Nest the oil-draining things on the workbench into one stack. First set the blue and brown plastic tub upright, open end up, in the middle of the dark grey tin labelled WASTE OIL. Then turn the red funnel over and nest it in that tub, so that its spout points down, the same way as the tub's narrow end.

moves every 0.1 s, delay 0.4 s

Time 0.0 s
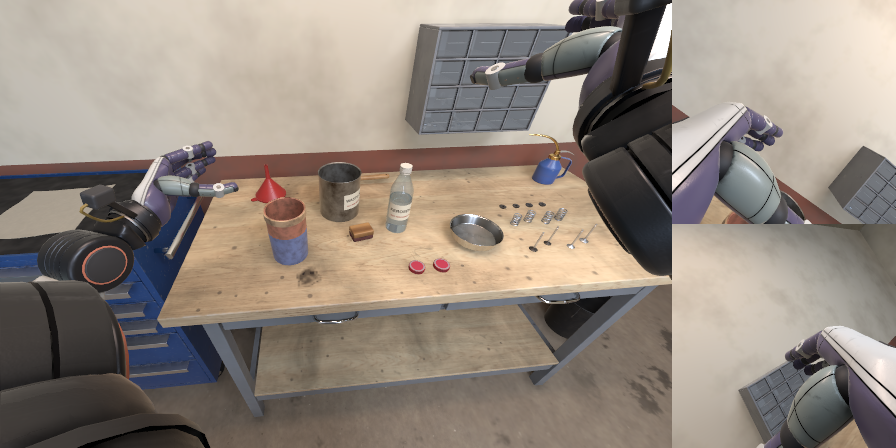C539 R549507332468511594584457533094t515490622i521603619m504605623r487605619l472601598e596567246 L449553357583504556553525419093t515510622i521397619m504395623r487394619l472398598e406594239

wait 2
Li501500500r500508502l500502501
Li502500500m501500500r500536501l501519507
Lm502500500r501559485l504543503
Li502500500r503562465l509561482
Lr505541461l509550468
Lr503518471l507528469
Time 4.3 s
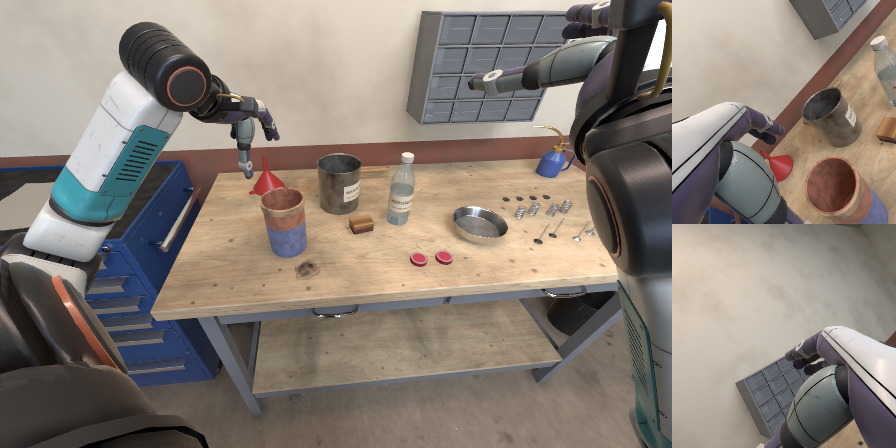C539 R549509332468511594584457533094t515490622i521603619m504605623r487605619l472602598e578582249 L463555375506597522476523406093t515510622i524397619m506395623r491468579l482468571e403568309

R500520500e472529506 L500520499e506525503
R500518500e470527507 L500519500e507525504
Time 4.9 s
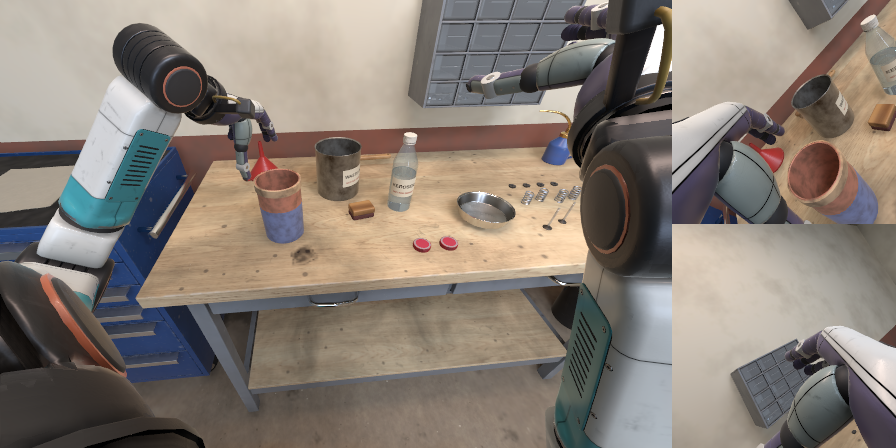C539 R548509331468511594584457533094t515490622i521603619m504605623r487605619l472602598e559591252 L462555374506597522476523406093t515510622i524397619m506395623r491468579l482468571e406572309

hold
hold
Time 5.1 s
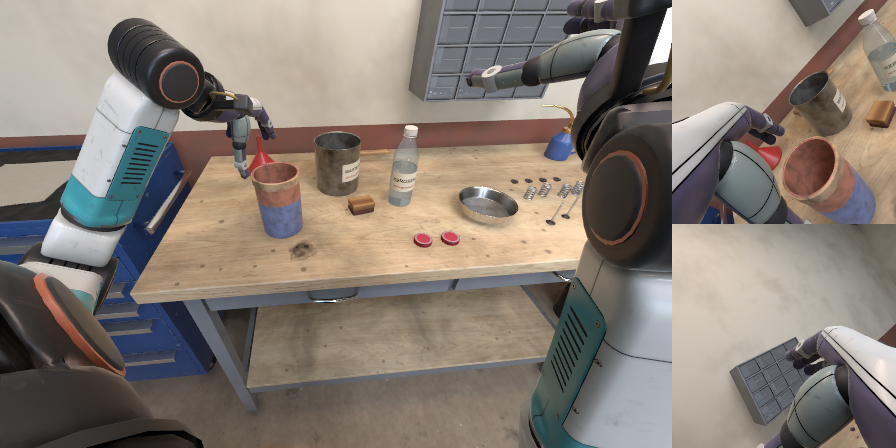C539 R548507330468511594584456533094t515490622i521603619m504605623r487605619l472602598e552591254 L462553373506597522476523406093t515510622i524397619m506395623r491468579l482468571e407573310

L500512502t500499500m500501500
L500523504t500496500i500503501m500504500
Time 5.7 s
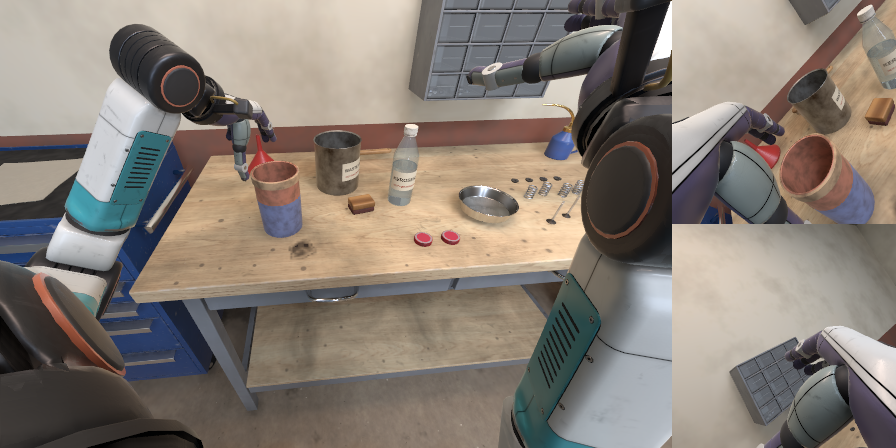C539 R548507330468511594584456533094t515490622i521603619m504605623r487605619l472602598e547592255 L462557374506597522476523406093t515510622i524397619m506396623r491468579l482468571e408575310

L500518504500499501500t500488500i500509501m500512500
L500513503t500490500i500510501m500511500
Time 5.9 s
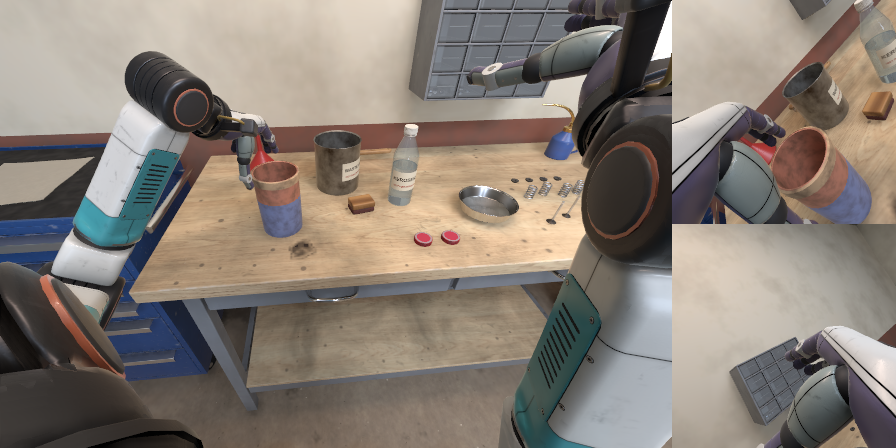C539 R548507330468511594584457533094t515490622i521603619m504605623r487605619l472602598e547592255 L462563375506597522476523406089t515505622i524400620m506400623r491468579l482468571e408580306

L500507501500500500500t500493500i500511500m500511500
Lt500494500i500511500m500511500
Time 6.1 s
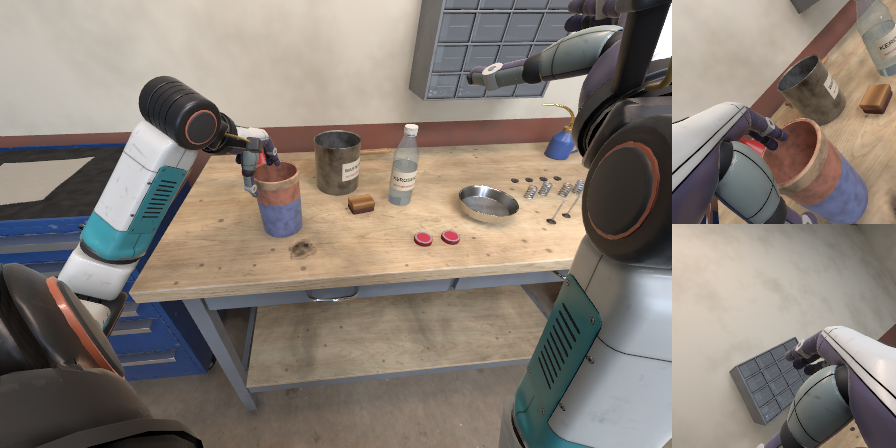C539 R548507330468511594584457533094t515490622i521603619m504605623r487605619l472602598e547593255 L462569377506597522476523406077t515498622i524406622m506407623r491468579l482468571e409583303

Lt500495500i500511500m501512500
Lt500495500i500511500m501510500
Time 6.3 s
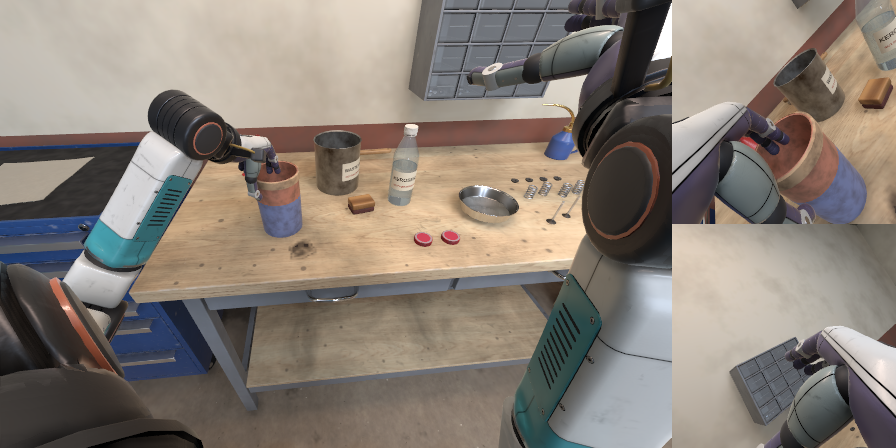C539 R548507330468511594584457533094t515490622i521603619m504605623r487605619l472602598e547593255 L462573378505597522476522405063t515491622i524412623m506414623r491468579l482468571e409585301

Lt500494500i500505500m500505500
Lt500493500i500505500m500503500
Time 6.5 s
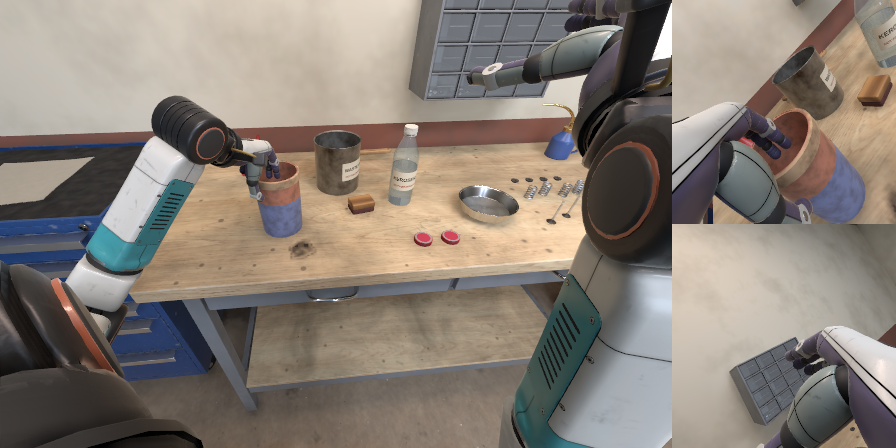C539 R548507330468511594584457533094t515490622i521603619m504605623r487605619l472602598e547593255 L462574378505597522476522405053t515487622i524418623m506421623r491468579l482468571e410586300

Lt500492500i500504500
L500499500t500500499i500501500m500502500l501500500
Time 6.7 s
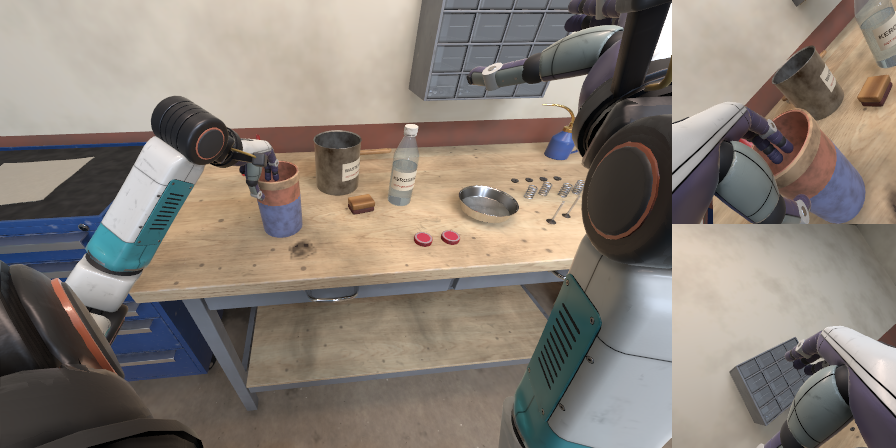C539 R548507330468511594584457533094t515490622i521603619m504605623r487605619l472602598e547593255 L462574378505597522476522405042t515484622i524425623m506428623r491468579l482468571e410586300

Lt501489497i499507499m500507498r500501497l501500498
Lt500499500i500501500m500501500r500500499l501500500
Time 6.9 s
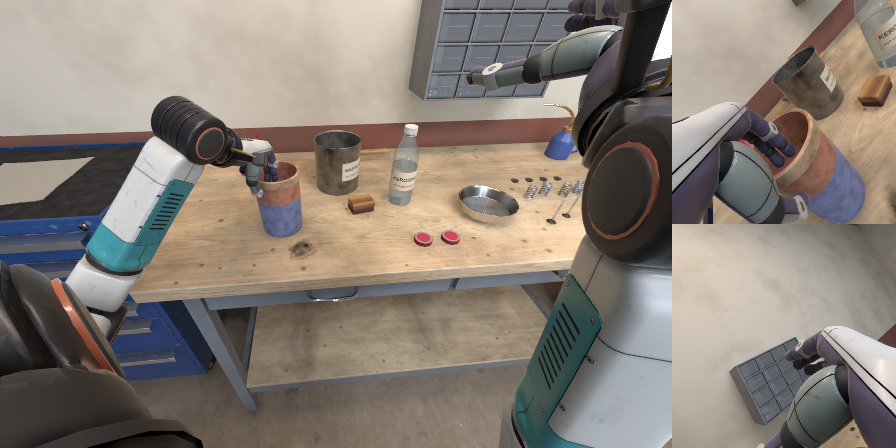C539 R548507330468511594584457533094t515490622i521603619m504605623r487605619l472602598e547593255 L462574378505597522476522405035t515480622i524429623m506431623r491468579l482468571e410586300

Lt500497500m500501500
L500499499t501488497i499506499m499504498r500501497l501500499
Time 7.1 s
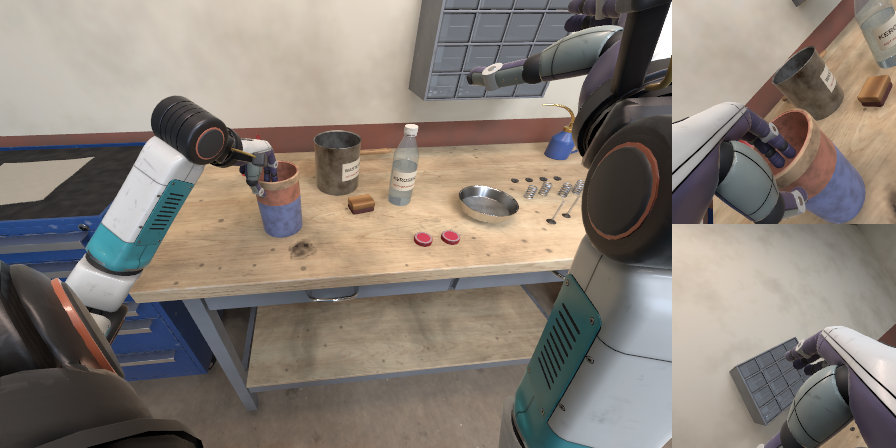C539 R548507330468511594584457533094t515490622i521603619m504605623r487605619l472602598e547593255 L462574378505597522476522405029t515476622i524432623m506432623r491468579l482468571e410586300

Lt499499500i500501500m500503500r500501500l500500501
Lt499498501i500503500m500504501r500501500
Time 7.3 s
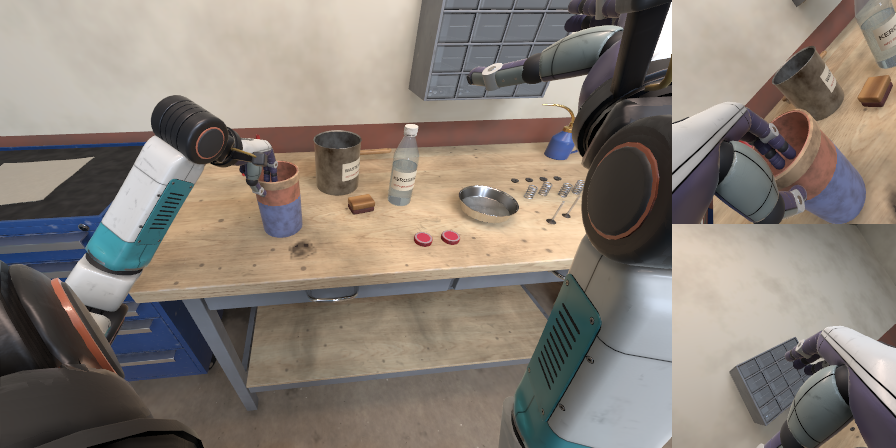C539 R548507330468511594584457533094t515490622i521603619m504605623r487605619l472602598e547593255 L462574378505597522476522405023t516473621i524434623m506436622r491469578l482468570e410586300

Lt499501502i501501500r500500501
Lm500503501
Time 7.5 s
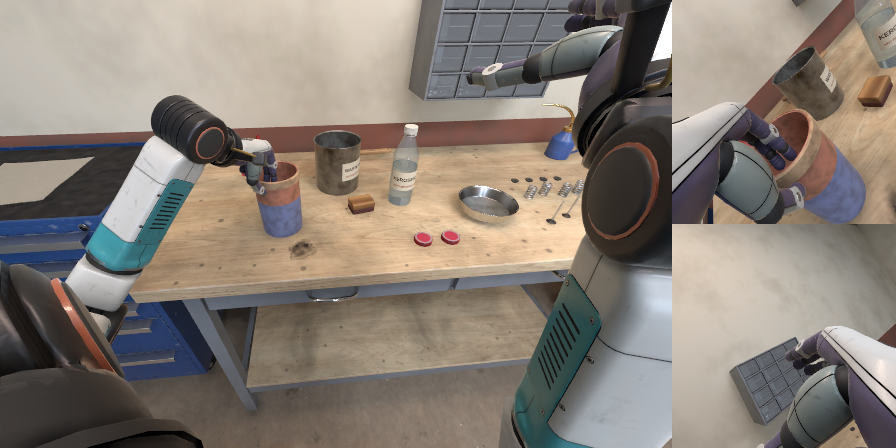C539 R548507330468511594584457533094t515490622i521603619m504605623r487605619l472602598e547593255 L462574378505597522476522405023t516473621i524434623m506435623r491468578l482468570e410586300

Lt500496500i500503500m500505500
Lt500495500m500506500
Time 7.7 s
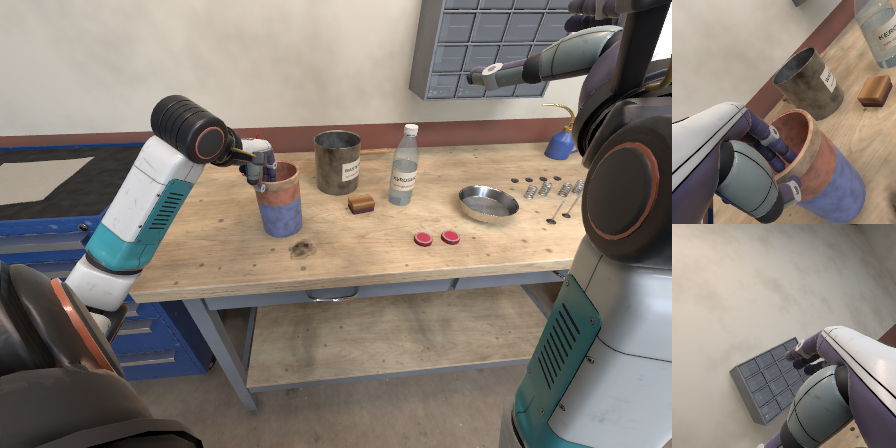C539 R548507330468511594584457533094t515490622i521603619m504605623r487605619l472602598e547593255 L462574378505597522476522405014t516467620i523437622m506439622r491469577l482468570e410586300

Lm500506500
Lt500496500i500502499m500505499
